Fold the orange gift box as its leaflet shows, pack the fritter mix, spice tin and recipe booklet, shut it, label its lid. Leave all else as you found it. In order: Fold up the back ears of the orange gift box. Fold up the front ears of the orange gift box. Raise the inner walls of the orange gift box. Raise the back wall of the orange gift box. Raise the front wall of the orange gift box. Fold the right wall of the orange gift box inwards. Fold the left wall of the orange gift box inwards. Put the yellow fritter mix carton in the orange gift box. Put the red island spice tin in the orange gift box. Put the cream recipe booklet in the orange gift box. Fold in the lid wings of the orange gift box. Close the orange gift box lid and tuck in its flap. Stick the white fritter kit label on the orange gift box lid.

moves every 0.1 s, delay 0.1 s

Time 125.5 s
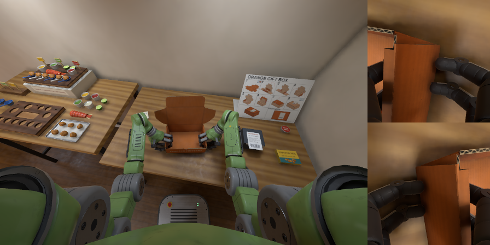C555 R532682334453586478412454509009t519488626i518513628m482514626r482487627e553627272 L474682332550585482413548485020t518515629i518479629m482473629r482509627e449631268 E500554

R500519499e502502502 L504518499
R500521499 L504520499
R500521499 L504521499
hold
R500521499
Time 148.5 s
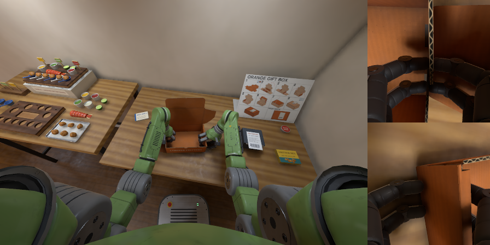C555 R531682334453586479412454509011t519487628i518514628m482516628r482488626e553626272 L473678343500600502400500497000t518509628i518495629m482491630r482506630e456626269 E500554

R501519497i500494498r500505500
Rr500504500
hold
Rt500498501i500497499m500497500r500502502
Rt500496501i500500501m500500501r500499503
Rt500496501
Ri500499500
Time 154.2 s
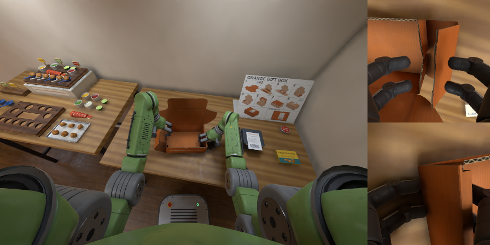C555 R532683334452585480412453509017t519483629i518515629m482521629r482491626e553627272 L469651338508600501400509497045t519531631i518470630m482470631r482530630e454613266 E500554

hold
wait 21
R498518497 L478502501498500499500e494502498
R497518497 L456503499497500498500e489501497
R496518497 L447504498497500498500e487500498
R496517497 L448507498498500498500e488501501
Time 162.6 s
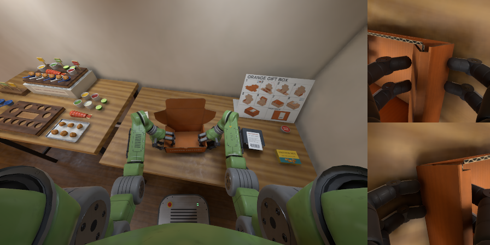C555 R531682334453586480412454509016t519483629i518515629m482520629r482489625e552626271 L477676332552584485414550487040t518530630i518473630m482469631r482527630e449630266 E500554

L497502500497500501500i500505500m500501500r500496500
L497503500497500501500i500499500r500496501
L497503501497500500500i500499500r500496501
L497503501497500500500r500495500
L498503501r500495500
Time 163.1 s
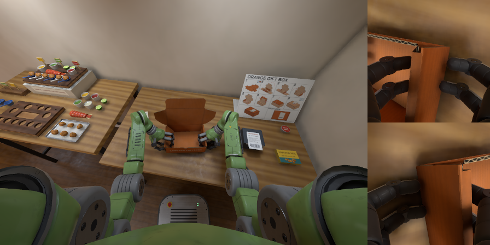C555 R531682334453586480412454509016t519483629i518515629m482520629r482489625e552626271 L476677331551584481414549485040t518529630i518473631m482469631r482522631e449629268 E500554

L498503501r500495500
L498503501499501500500r500495500
L498503502r500495500
L498503503t500498500r500499500
L498504502t500494498i500508497m500508497r500494496
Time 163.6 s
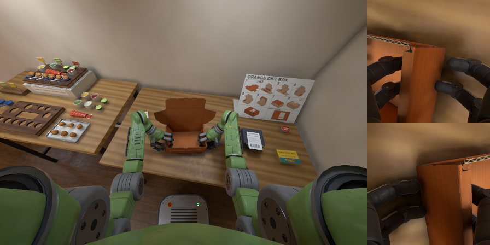C555 R531682334453586480412454509016t519483629i518515629m482520629r482489625e552626271 L475678331551584479414549485040t518529630i518473631m482469631r482515631e449629268 E500554

Lt500489497i500515494m500515495r500488493
Lt500488495i500519491m500519492r500485490
Lt500492497i500514493m500513494r500488493
Lt500493499i500513495m500510497r500486494
L500501503500500500500m500509497
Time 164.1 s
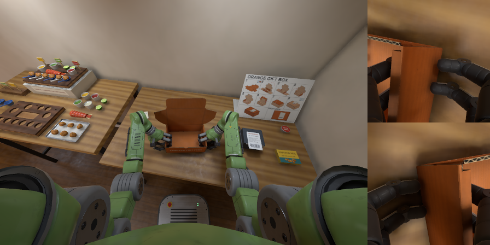C555 R531682334453586480412454509016t519483629i518515629m482520629r482489625e552626271 L474678331550584479414548484017t518516626i518483627m482482626r482510627e449629268 E500554

hold
hold
Lr500485492
hold
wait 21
L500505502
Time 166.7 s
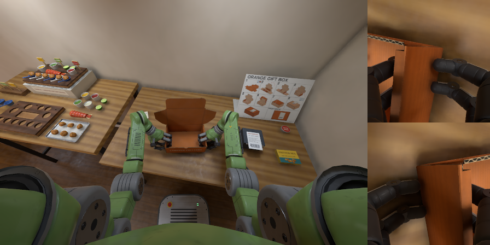C555 R531682334453586480412454509016t519483629i518515629m482520629r482489625e552626271 L474678331550584480413548484012t518512626i518484628m482483628r482511628e449629268 E500554

L500509502
L500511502
L500513502
L501515502r500487495
L501516502
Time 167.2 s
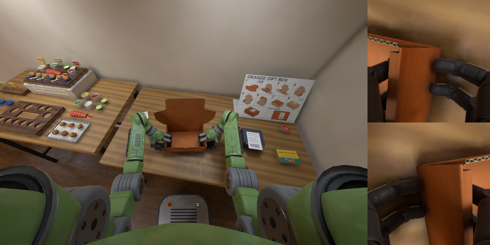C555 R531682335453586480412454509016t519483629i518515629m482520629r482489625e552626272 L474681332550584481414548485012t518512626i518484628m482483627r482508624e449631269 E500554

L501519501
L501521501
L500520501r500489499
hold
hold
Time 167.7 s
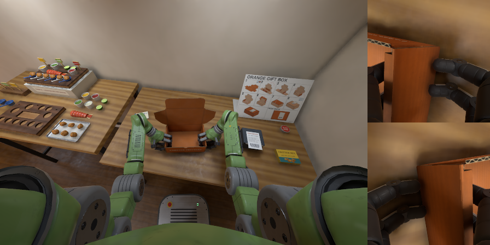C555 R531682336453586480412454508016t519483629i518515629m482520629r482489625e552626274 L474682333550585483413548486012t518512626i518484628m482482627r482508623e449632269 E500554

hold
hold
L501519500t500501500i500510495m500509497r500490500
L501520500t500502500i500508496m500507498r500492501
Lt500503501i500507497m500506499r500493502
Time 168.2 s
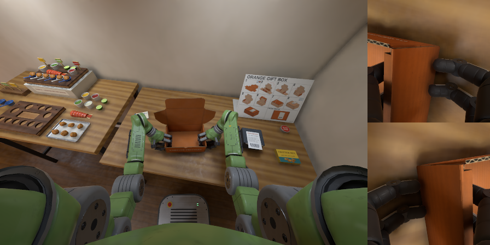C555 R531682336453586480412454508016t519483629i518515629m482520629r482489625e552626274 L474682333550585484413548486013t518513626i518484628m482481627r482507622e449632269 E500554

Li500507497m500505499r500494503
Lt500502501i500506497r500495503
Lt500504502i500503499m500502501r500498505
Lt500505502i500500501m500499501r500501506
Lm500500501
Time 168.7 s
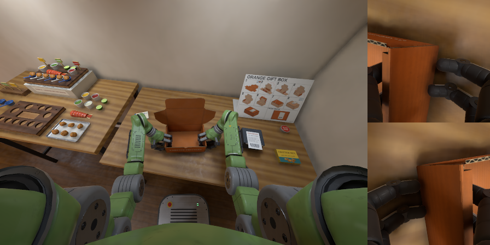C555 R531682335453586480412454508016t519483629i518515629m482520629r482489625e552626274 L474683333549585484413548487021t518519629i518482629m482475628r482506622e449632268 E500554

hold
Li500501499m500505500
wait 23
R498518497
hold
R499519497
R500519497
R501520497
R501520497
R502521497
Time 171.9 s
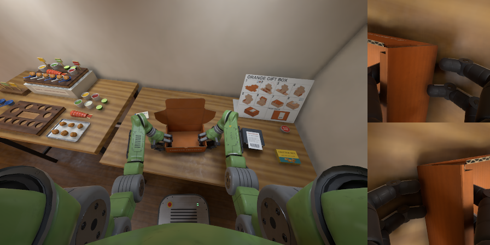C555 R532682336453586480412454508017t519483629i518515629m482521629r482490625e553626274 L474683333549585484413548487022t518520629i518481629m482474629r482506622e449632269 E500554

hold
R502521497
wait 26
L503507499
L503497499t500502501i500500499m500505500r500507507
L505492500t500504501i500497501m500502501r500513506
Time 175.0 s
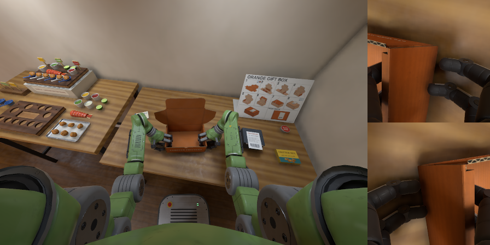C555 R532682335454586480411454508017t519483629i518516629m482522629r482490625e553626272 L474681332549585482413547486023t518520629i518481629m482477629r482509627e450631268 E500554

L505491501t500505501i500494501m500498502r500516503
L503495502
hold
hold
hold
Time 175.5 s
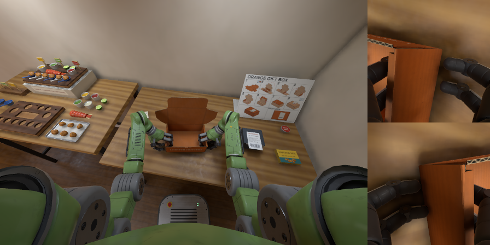C555 R532682334453586480412453508018t519483629i518516629m482522629r482492625e553626272 L475678331551584480414548485034t518525630i518476630m482475631r482524630e449630268 E500554

hold
hold
L502502504
L502503505
hold
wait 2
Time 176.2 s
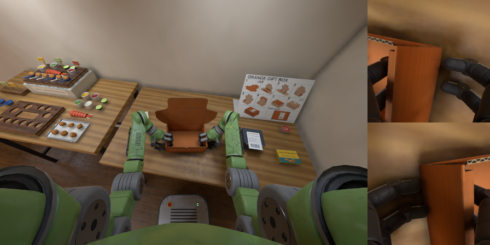C555 R532682335453586480412454508018t519483629i518516629m482522629r482492625e553626272 L475679332551584480414548485034t518525630i518475630m482475631r482525630e449630269 E500554

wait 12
Lm500501500
hold
hold
hold
hold
hold
hold
hold
hold
hold
hold
hold
L501505503
R499520497t500499501i500501500m500496500r500493504 L501509503m500499500
R499519497t500495502i500504501m500500501r500488505 L501510503
R499519496t500494501i500507501m500502501r500485505 L500510503
R499519497t500495501i500507501r500484506 L501513502r500502501
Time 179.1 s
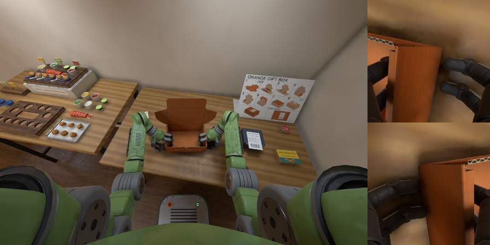C555 R532683335453586480412454508025t519479630i518519630m482524630r482490624e553626272 L475681332550584480414548485034t518525630i518475630m482474631r482522628e449631269 E500554

R499518497r500482508 L501515502m500501500r500504503
Rr500480509 Lr500507504
Rr500477509 Lr500509505
Rt500499500r500475510 Lr500510506
Rm500497500r500472510 Lr500512507
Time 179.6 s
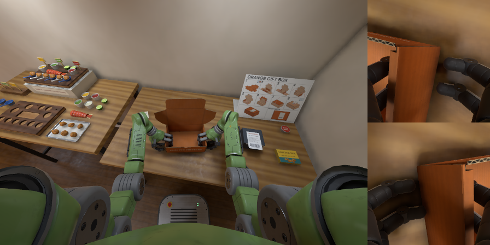C555 R531683335453586479412453508032t519476630i518524630m482526630r482488625e553626273 L475682333548586482413546484034t518525630i518475630m482475631r482519627e450631269 E500554

Rm500497501r500470511 Lr500513507
Rr500467510 Lr500514508
Rr500465510 Lr500515507
Rm500498500r500463510 Lr500515507
R502518497r500461510 Lr500516507
R502511497r500460509 Lr500517507
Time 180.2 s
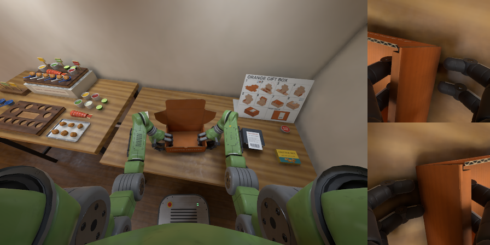C555 R531682335453586479412453508033t519476631i518524630m482523631r482486628e553626274 L475681333548586482413546484034t518525630i518475630m482475631r482520630e450631269 E500554

R502504497r500459507 L502512501
R502500497m500501499r500461505 L502511501r500518506
R502498498 Lr500518506
R502496500r500476502 Lr500518505
R501496500m500501500r500484502
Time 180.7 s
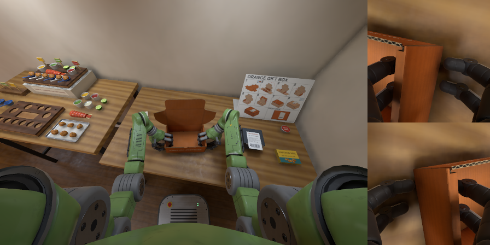C555 R531678333452584477413452509033t519475631i518524630m482523630r482458634e552624272 L475681332548586482412545484034t518525630i518475630m482475631r482524632e449631268 E500554

R500498501r500493501
Rr500501501
Rr500507500
Rr500512499 Lr500515503
Rr500516498
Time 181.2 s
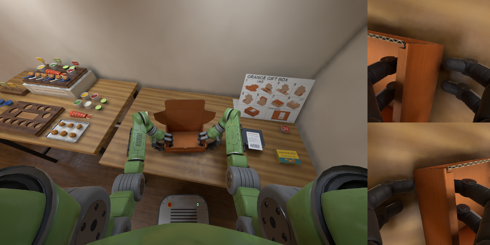C555 R531677332450583476413451510033t519475631i518524630m482524630r482459635e552623272 L474681332548586482412545485034t518525630i518475630m482475631r482525632e449631268 E500554

Rr500516496 L499512498r500514503
R498501502r500512497 L499512498
R498501503
R498501503
Lr500513503
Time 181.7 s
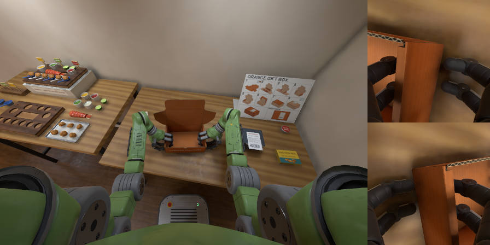C555 R530678333450583476413451510033t519476631i518524630m482524630r482475631e552623272 L474681332548586481412545485034t518525630i518475630m482475631r482525631e449631268 E500554

hold
Lr500513504
R500501501t500502500i500496500m500496500r500505499 Lr500513504
R501503501t500503500i500495500
R501505501t500503500m500496500r500505500
R501506501t500503500 Lr500512504
R501507501t500501499i500497499m500497499r500503499
